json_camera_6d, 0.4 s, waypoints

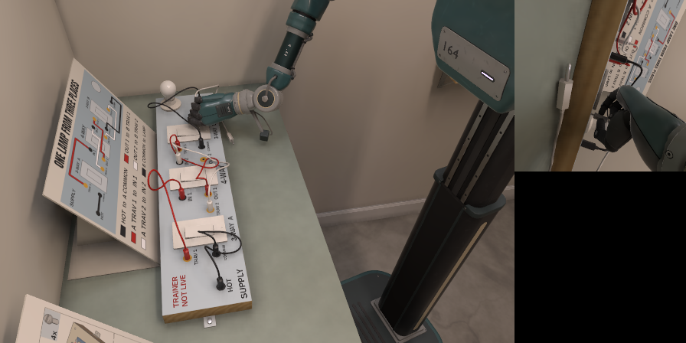R -173 -165 1169, -67 -20 71, -71 45 -54, 0, tips 15 36 106, 19 56 108, 6 45 62, -10 43 56, -22 42 51. Base. Camera 787, 1 -69 -72
{"arm": {"position": [-0.173, -0.165, 1.169], "rotation": [0.217, 0.869, 0.446, -0.706, 0.454, -0.543], "gripper": 0.000, "thumb": [0.015, 0.036, 0.106], "index": [0.019, 0.056, 0.108], "middle": [0.006, 0.045, 0.062], "ring": [-0.010, 0.043, 0.056], "little": [-0.022, 0.042, 0.051]}, "base": [0.000, 0.000, 0.000]}

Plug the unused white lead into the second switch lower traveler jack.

{"arm": {"position": [-0.168, -0.158, 1.178], "rotation": [0.228, 0.868, 0.441, -0.708, 0.459, -0.537], "gripper": 0.000, "thumb": [0.021, 0.056, 0.093], "index": [0.023, 0.037, 0.095], "middle": [0.006, 0.045, 0.063], "ring": [-0.010, 0.043, 0.056], "little": [-0.022, 0.042, 0.051]}, "base": [0.000, 0.000, 0.000]}
